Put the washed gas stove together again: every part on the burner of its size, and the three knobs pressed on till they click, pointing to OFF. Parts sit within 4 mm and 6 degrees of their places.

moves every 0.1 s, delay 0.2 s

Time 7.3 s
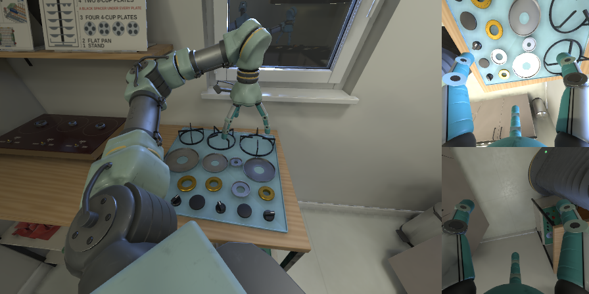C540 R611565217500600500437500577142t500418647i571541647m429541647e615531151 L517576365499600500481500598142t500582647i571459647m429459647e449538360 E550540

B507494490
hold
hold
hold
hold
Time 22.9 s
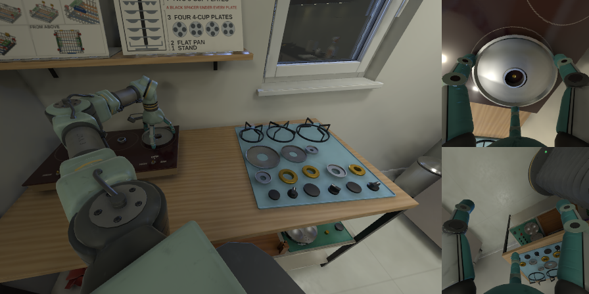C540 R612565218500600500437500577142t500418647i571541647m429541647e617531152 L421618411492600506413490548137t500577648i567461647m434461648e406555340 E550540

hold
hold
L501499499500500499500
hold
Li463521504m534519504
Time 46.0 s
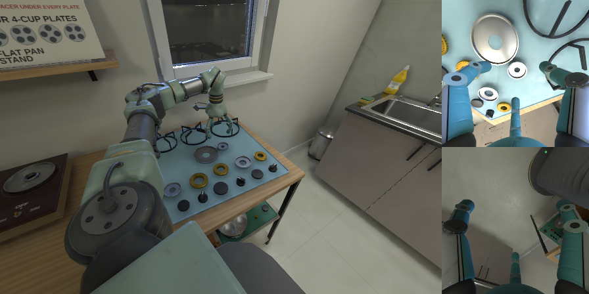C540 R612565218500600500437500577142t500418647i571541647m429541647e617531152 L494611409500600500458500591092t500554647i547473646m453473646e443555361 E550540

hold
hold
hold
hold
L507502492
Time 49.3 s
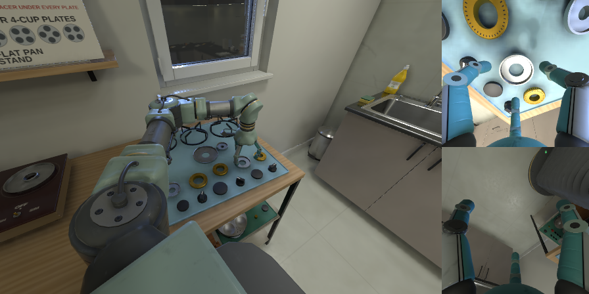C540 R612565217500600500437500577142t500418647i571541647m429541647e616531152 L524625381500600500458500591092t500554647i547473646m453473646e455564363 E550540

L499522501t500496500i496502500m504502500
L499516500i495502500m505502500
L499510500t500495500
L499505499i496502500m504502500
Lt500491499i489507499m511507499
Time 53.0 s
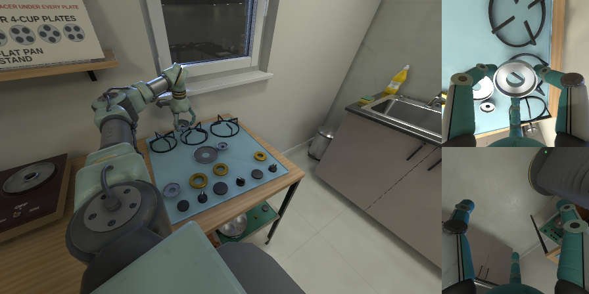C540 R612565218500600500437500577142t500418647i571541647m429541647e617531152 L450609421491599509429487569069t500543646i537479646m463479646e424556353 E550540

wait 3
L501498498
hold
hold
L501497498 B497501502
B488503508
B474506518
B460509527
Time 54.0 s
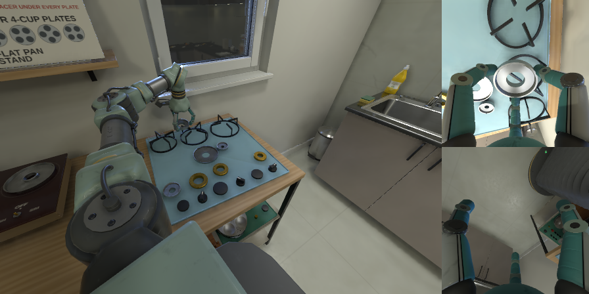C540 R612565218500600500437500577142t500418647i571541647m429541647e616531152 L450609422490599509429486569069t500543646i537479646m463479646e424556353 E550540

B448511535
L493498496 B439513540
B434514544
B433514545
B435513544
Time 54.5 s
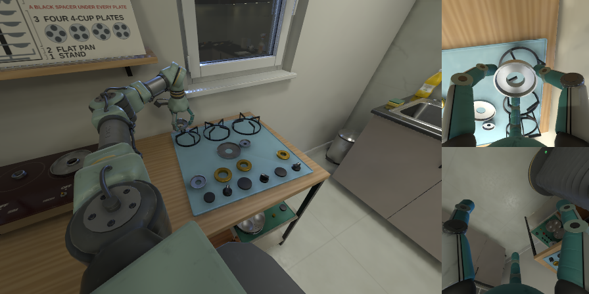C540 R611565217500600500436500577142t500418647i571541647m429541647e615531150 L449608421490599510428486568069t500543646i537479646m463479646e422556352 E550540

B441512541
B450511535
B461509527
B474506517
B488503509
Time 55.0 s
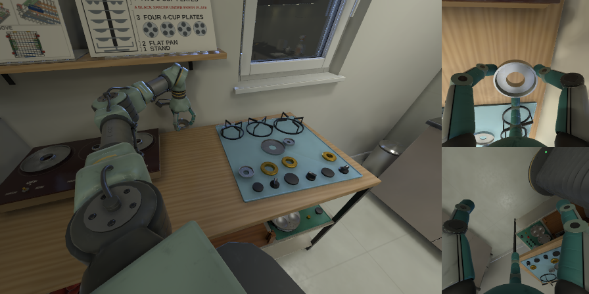C540 R613565218500600500437500577142t500418647i571541647m429541647e618531152 L451609422491599510428487569069t500543646i537479646m463479647e426556354 E550540

B492504507
B486511512
B473520521
B462528530
B452533538
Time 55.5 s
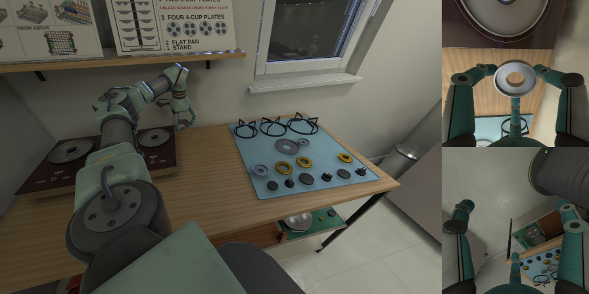C540 R612566218499600500437500577142t500418647i571541647m429541647e614531152 L450608422490599509429486569069t500543646i537479646m463479647e422556353 E550540

B446537543
B444539545
B445539545
B448537542
B453533538
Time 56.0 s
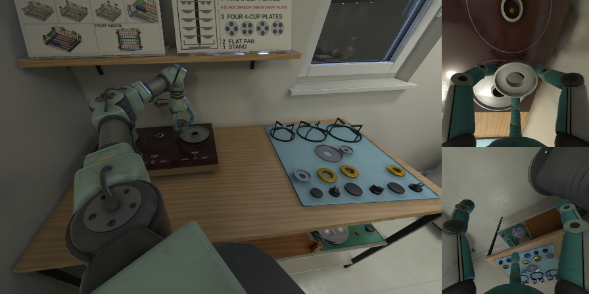C540 R611564217500600500437500577142t500418647i571541647m429541647e618531151 L450609421491599510428487568069t500543646i537479646m463479647e425556352 E550540

B461527531
B472520524
B484512514
hold
hold
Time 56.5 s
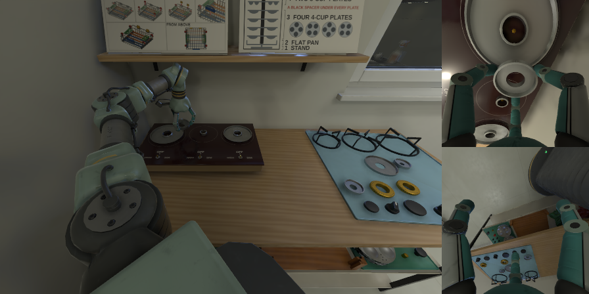C540 R613565217500600500437500577142t500418647i571541647m429541647e619531151 L451609421491599509428487569069t500543646i537479646m463479647e427556353 E551540

hold
hold
hold
hold
hold
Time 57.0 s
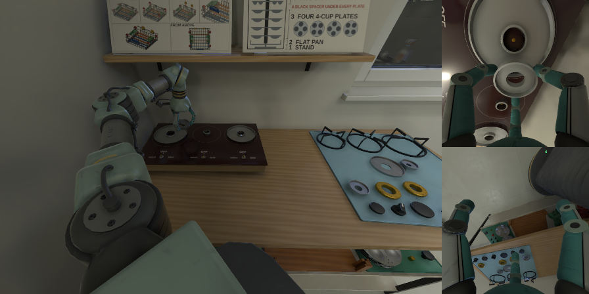C540 R612566218499600500437500577142t500418647i571541647m429541647e615531152 L450608422490599509429486569069t500543646i537479646m463479647e423556353 E550540

L501498499
hold
hold
hold
hold
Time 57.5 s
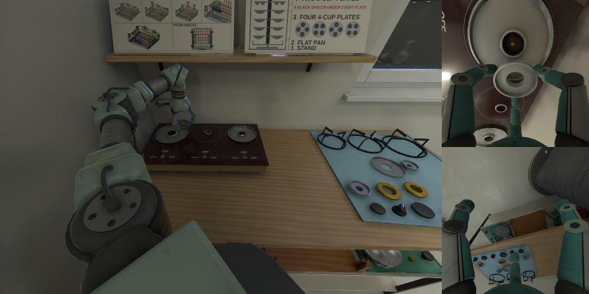C540 R612565218500600500437500577142t500418647i571541647m429541647e617531152 L450609422490599509429487569069t500543646i537479646m463479647e425556353 E550540

hold
hold
Lm522514493
hold
hold
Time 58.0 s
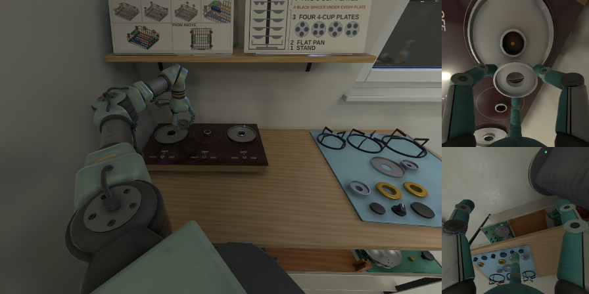C540 R612565218500600500437500577142t500418647i571541647m429541647e617531152 L450609422490599509428487569069t500543646i537479646m463479647e424556353 E550540

hold
hold
L496500497
L491501496500500499500
L481504493
L472506491500500498500
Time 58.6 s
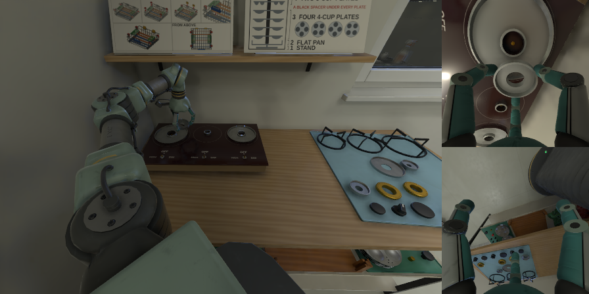C540 R612565218500600500437500577142t500418647i571541647m429541647e617531152 L450609422490599509429486569069t500543646i537479646m463480646e424556353 E550540

L466508490
L466509490
L473508492
L481507494
L490505496
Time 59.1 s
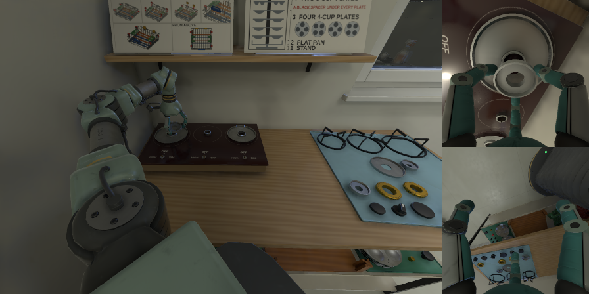C540 R612565218500600500437500577142t500418647i571541647m429541647e617531152 L440612419492599509428488569069t500543646i537479646m463480646e418556349 E550540

L495505497
L498505498
L499505498
L501503497
L502502496
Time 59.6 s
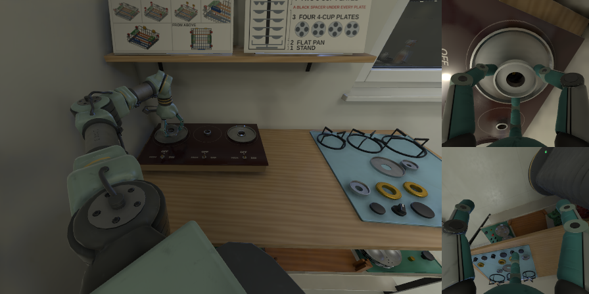C540 R612565218500600500437500577142t500418647i571541647m429541647e617531152 L436615418492599509428488569069t500543646i537479646m463480646e414556347 E550540

L503501495
L503501495500500499500
L501501497498500497500
L499502499495500494500
L498502501492500492500
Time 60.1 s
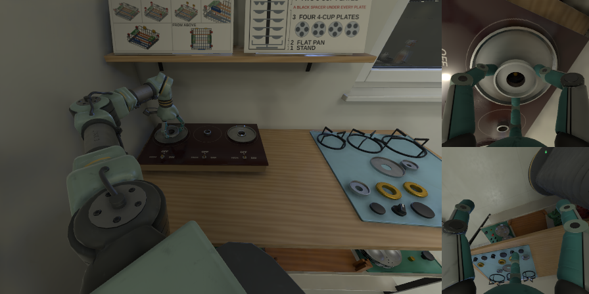C540 R612565218500600500437500577142t500418647i571541647m429541647e617531152 L437616417492599509428488569069t500544646i537480646m463480646e414556347 E550540

L497502502491500491500
L498501502
hold
L499499499499500498500
hold
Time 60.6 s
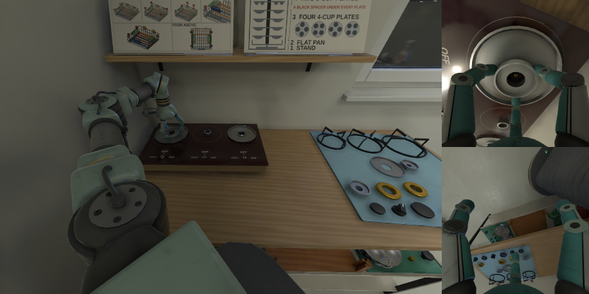C540 R612565218500600500437500577142t500418647i571541647m429541647e617531152 L436618418501600500428501569069t500544646i537480646m463480646e417557349 E550540

Li479514493
hold
Lt500486497i484511495m517510495
Lt500495499i494504499m506503499
Lt500501500i500499500m499500500
Lt500502500i502499500m498499500
Lt500503500i503498500m497499500
Lm498499500
Lt500502500
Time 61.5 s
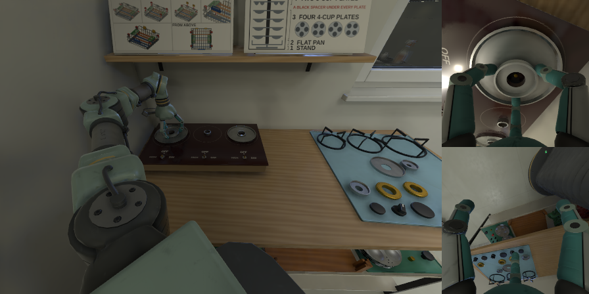C540 R612565218500600500437500577142t500418647i571541647m429541647e617531152 L436618418503600500428502569074t500546646i539478646m461479647e418557349 E550540

Lt500500501m498498500
Lt500503500i504497500m496496500
L500493499t500503500
L501488498
L505480498
L512475496500501500500t500501500i501499500
L525477493500504500500
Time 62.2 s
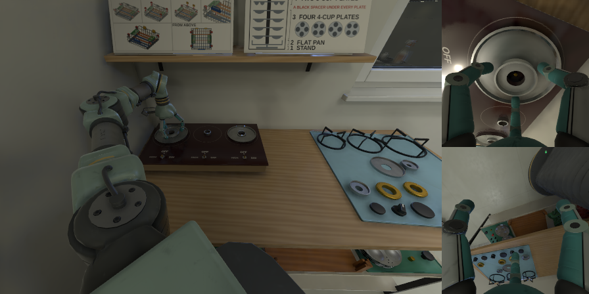C540 R612565218500600500437500577142t500418647i571541647m429541647e617531152 L436616418503600500428502569085t500551647i544475646m456475647e418557349 E550540

L539483490500507501500t500504500i504498500m497498500
L551490487500511502500t500512500i511494500m489493500
L558495486500514502500t500520500i517490500m483490500
L559499485500514502500t500523500i521488500m479488500
L555500486500513501500t500516500
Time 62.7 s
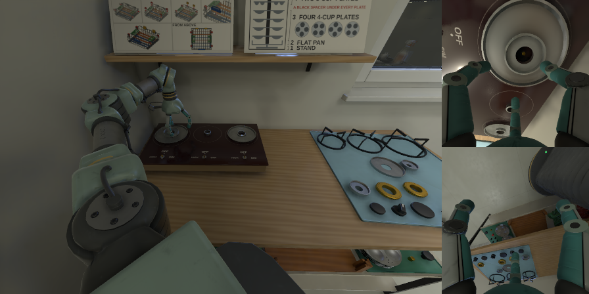C540 R612565218500600500437500577142t500418647i571541647m429541647e617531152 L448610416502600500433501574099t500558647i550471647m450471647e419556350 E550540

L543500488t500509500
L530499491500505500500t500503500
hold
L507499497
hold
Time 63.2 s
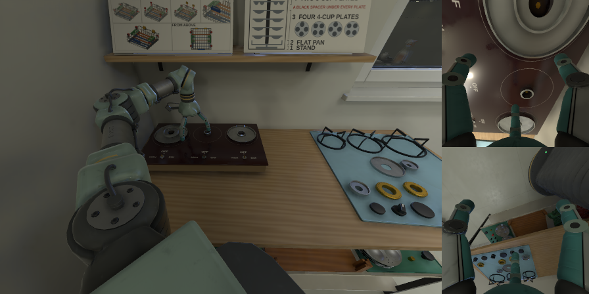C540 R612565218500600500437500577142t500418647i571541647m429541647e616531152 L465611411500600500443500582141t500579647i568461646m432461647e425557353 E550540

hold
hold
B501499499
B506495494
B516488484
B528478473
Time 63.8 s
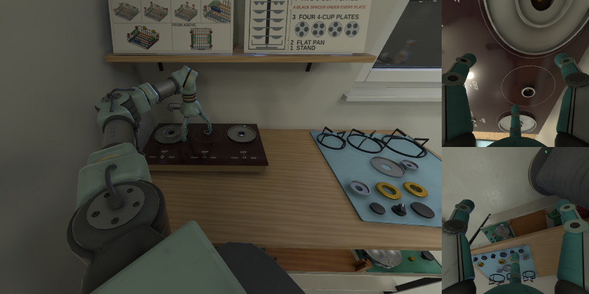C540 R612565218500600500437500577142t500418647i571541647m429541647e617531152 L466611411500600500444500583142t500579647i568461646m432461647e426557354 E550540

B539469463
B546462455
B551459450
B551458449
B548460452
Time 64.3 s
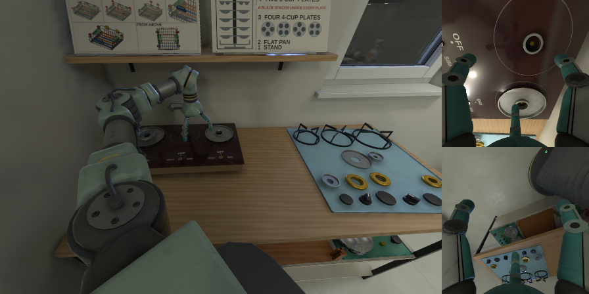C540 R613565217500600500437500577142t500418647i571541647m429541647e618531151 L468611411500600500444501583142t500579647i568461646m432461647e428557354 E551540

B542465458
B534473467
B523482477
B511491489
B507497493
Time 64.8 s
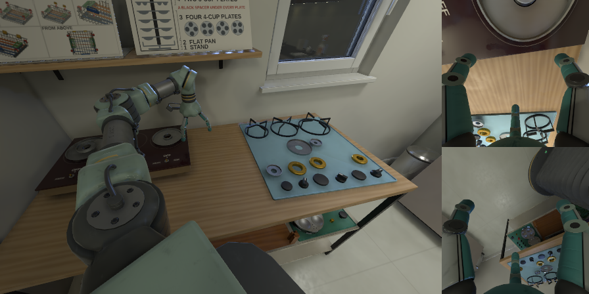C540 R611566217499600500436500577142t500418647i571541647m429541647e614531152 L465610411499600500444500583142t500579647i568461646m432461647e423557353 E550540

L495500500 B513497489
B526494479
B537490470
B546487463
B552485458
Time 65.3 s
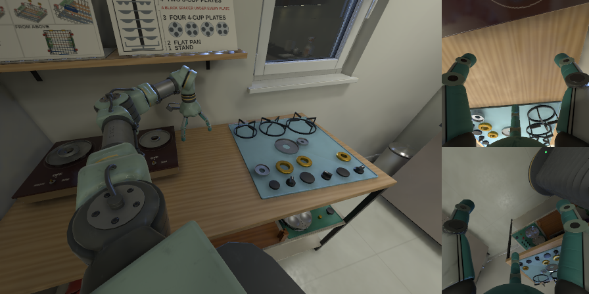C539 R612564218501600500437500577142t500418647i571541647m429541647e620531153 L467611412501600500444501583142t500579647i568461646m432461647e429557355 E551540

B556484455
B555484455
B552484457
B546486461
B539489467
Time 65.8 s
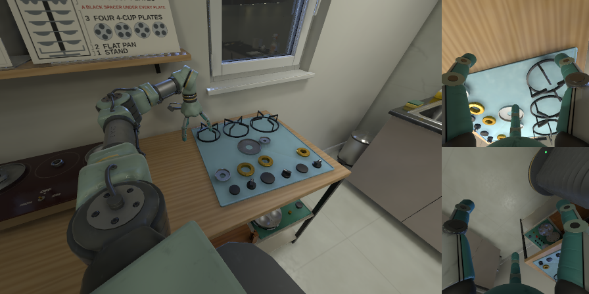C540 R612565217499600500437500577142t500418647i571541647m429541647e616531151 L466611411500600499444500583142t500579647i568461646m432461647e425557353 E550540

B530492475
B519495484
hold
hold
hold
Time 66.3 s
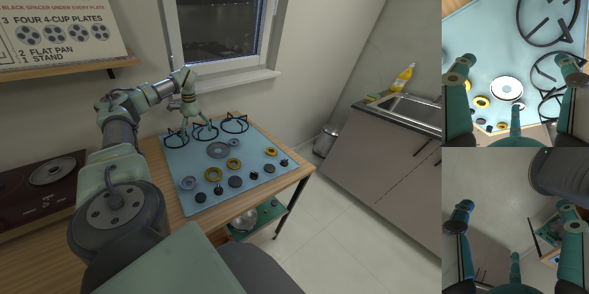C540 R611565217499600500437500577142t500418647i571541647m429541647e614531151 L465611411499600499444500583142t500579647i568461646m432461647e423557353 E550540

hold
hold
hold
hold
hold
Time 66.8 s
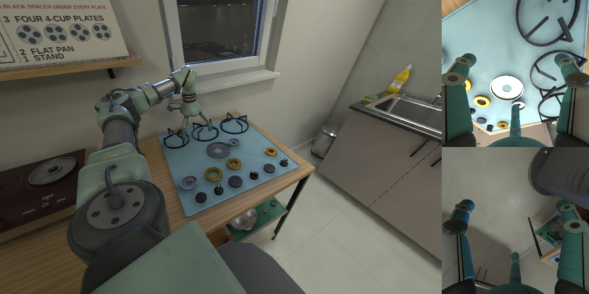C540 R612565218500600500437500577142t500418647i571541647m429541647e617531152 L467611411500600500444500583142t500579647i568461646m432461647e427557354 E550540

hold
hold
hold
hold
L508501497
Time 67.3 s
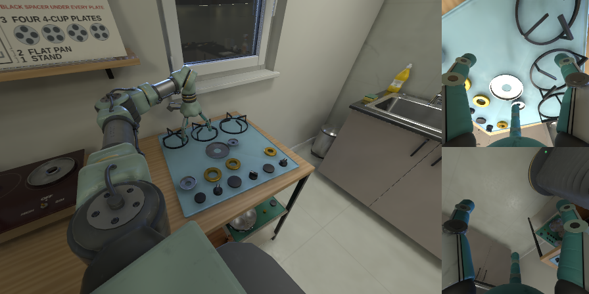C540 R612565218500600500437500577142t500418647i571541647m429541647e617531152 L466611411500600500444500583142t500579647i568461646m432461647e426557354 E550540

L516504494
L532509490
L546514487
L555519485
L558522484
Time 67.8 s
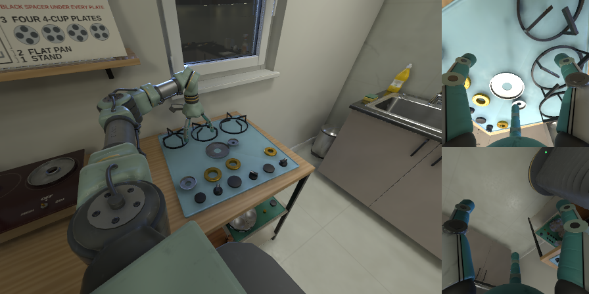C540 R612565218500600500437500577142t500418647i571541647m429541647e617531152 L470612410500600500444500583142t500579647i568461646m432461647e427557354 E550540

L550524486501499500500
L540523488
L527521491
L517517494
L509512496
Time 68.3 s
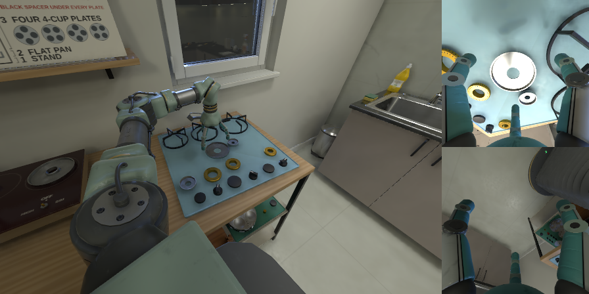C540 R612565218500600500437500577142t500418647i571541647m429541647e616531152 L489620405499600500443500582142t500579647i568461646m432461647e436561358 E550540

L505507498
hold
hold
hold
hold
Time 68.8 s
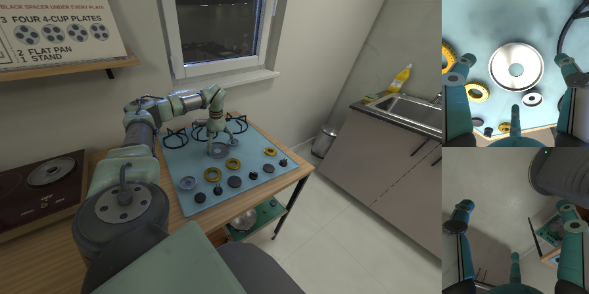C540 R612565217500600500437500577142t500418647i571541647m429541647e616531152 L494626404500600500443500582142t500579647i568461646m432461647e439563359 E550540

hold
hold
hold
L498499499
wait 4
L500502499499505500500
L501506499499509500500
L501514500499509500500
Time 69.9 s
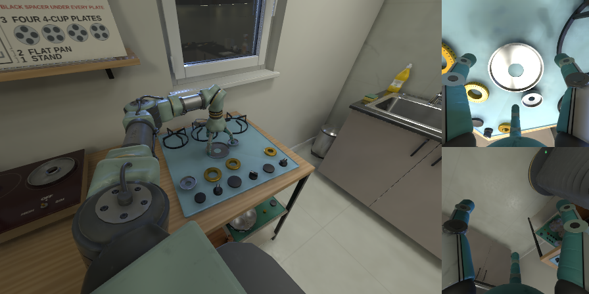C540 R612565218500600500437500577142t500418647i571541647m429541647e616531152 L493626404500600500443500582142t500579647i568461646m432461647e439563359 E550540

L501520500500507500500
L501523500
L501522500t500496500i496502500m504502500
L500516500t500495500i495503500
L500510499t500495500m504502500
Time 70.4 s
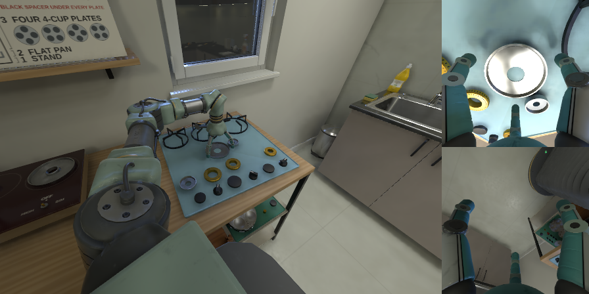C540 R612565218500600500437500577142t500418647i571541647m429541647e616531152 L494632405500600499451500587141t500579647i568461646m432461647e440565359 E550540

Li497502501m503502501
Lt500490502i486508503m514508503
Lt500500501i496502501m503502501
L499499499t500493502i487507502m512507502
L499500499500500500500t500484502i477513501m523513501
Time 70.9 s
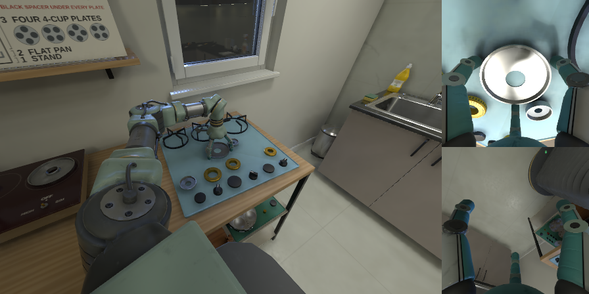C540 R612565218500600500437500577142t500418647i571541647m429541647e616531152 L494636405500600500451500587122t500570648i559466648m440466648e441567359 E550540

Lt500474501i466519498m535519499
hold
Li467519498
Lt500478501
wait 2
L499496499
L498490499
L494475499
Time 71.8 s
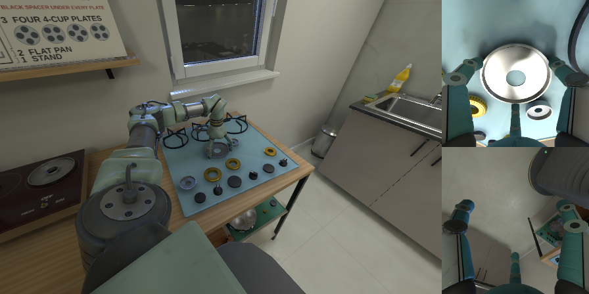C540 R612565218500600500437500577142t500418647i571541647m429541647e616531152 L494636405500600499451501587118t500568648i557468648m442467648e441567360 E550540

L489460499500499500500
L476447498500497500500i467517498
L462443497501495501500
L443450496501492502500
L428463495501489502500
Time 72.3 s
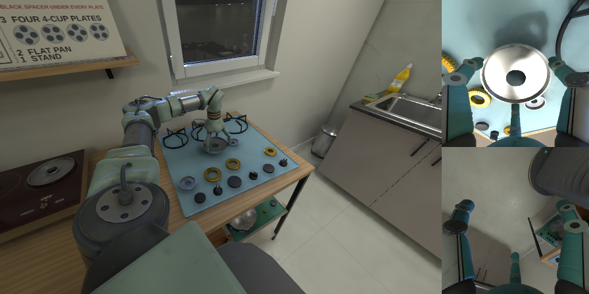C540 R612565217500600500437500577142t500418647i571541647m429541647e616531152 L490625405500600500450500586118t500568648i557468648m442467648e438564359 E550540

L416477495501485503500
L410486495502483503500
L408491494502481503500
L407493494503480503500
L407494493503480504500
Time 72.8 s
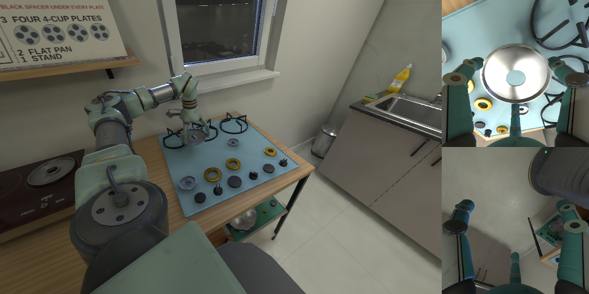C540 R612565218500600500437500577142t500418647i571541647m429541647e617531152 L463613404497600501436497577118t500568648i557467648m442467648e420557351 E550540

L406494494503480504500e461492466
L406494494503481504500e466493467
L406494494503482503500e470496469
L407494494503484503500
L408494494503486502500
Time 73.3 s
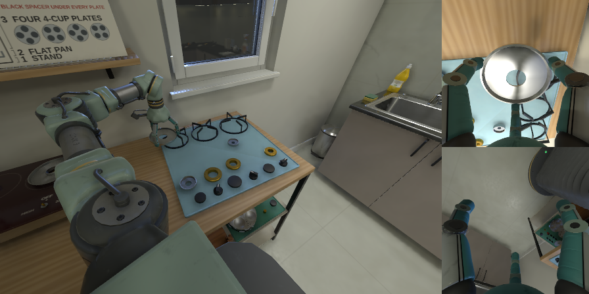C540 R612565218500600500437500577142t500418647i571541647m429541647e617531152 L428612402492600503419492558118t500568648i557467648m442467648e404553338 E550540

L416493494502489502500
L428492494502492502500
L449491495
L467492497501497501500
L484494498
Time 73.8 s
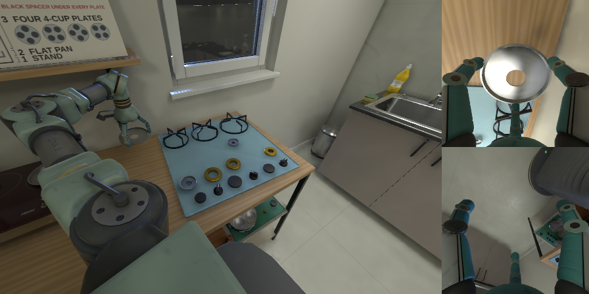C540 R612565218500600500437500577142t500418647i571541647m429541647e617531152 L396610401489599505411488544118t500568648i557467648m442467648e396551328 E550540

Li466517498
hold
hold
B499500500
B493502503
B481505509
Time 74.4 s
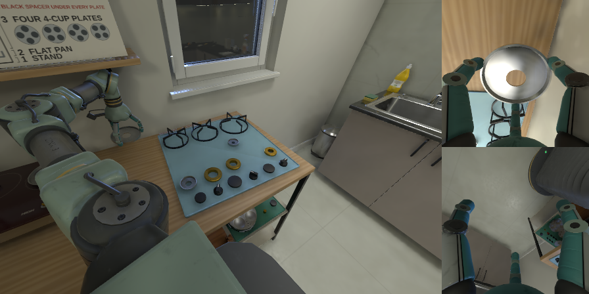C540 R612565218500600500437500577142t500418647i571541647m429541647e617531152 L390609401489599505410488542118t500568648i557467648m442467648e395550327 E550540

B467508517
B454511523
B443514528
B436515531
B434515532
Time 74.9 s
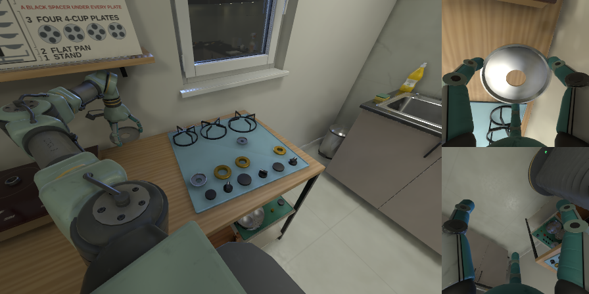C540 R611565217499600500436500577142t500418647i571541647m429541647e614531150 L388608400488599505410487542118t500568648i557467648m442467648e392550325 E550540

B436515532
B441514529
B449512526
B459510520
B472507514
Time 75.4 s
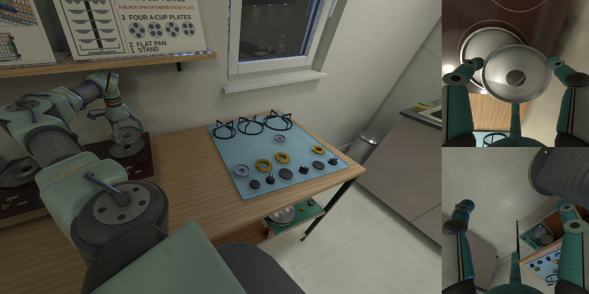C540 R613565218500600500437500577142t500418647i571541647m429541647e618531152 L390609401489599505410488542118t500568648i557467648m442467648e396550328 E550540

Li466516498m535517499 B487503506
hold
hold
hold
hold
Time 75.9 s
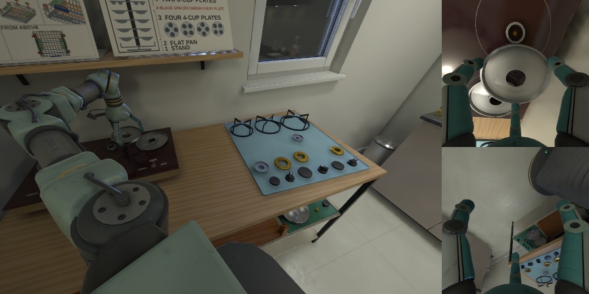C539 R613565218500600500437500577142t500418647i571541647m429541647e619531153 L391609401489599505410488542118t500568648i557467648m442467648e397550328 E551540

hold
hold
hold
hold
hold
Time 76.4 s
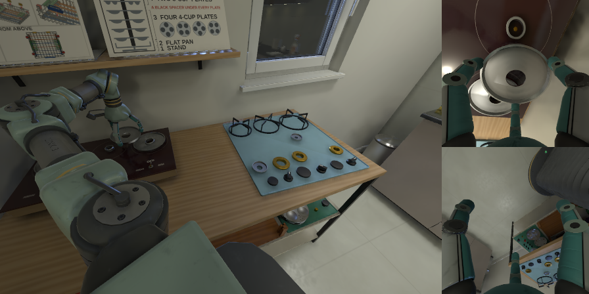C540 R612565218500600500437500577142t500418647i571541647m429541647e617531152 L390609401489599505410488542118t500568648i557467648m442467648e395550327 E550540

hold
hold
hold
hold
hold
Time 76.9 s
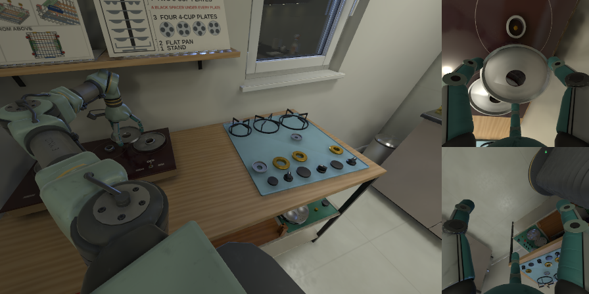C540 R612565218500600500437500577142t500418647i571541647m429541647e617531152 L390609401488599505410487542118t500568648i557467648m442467648e395550327 E550540

hold
hold
hold
hold
L497500497
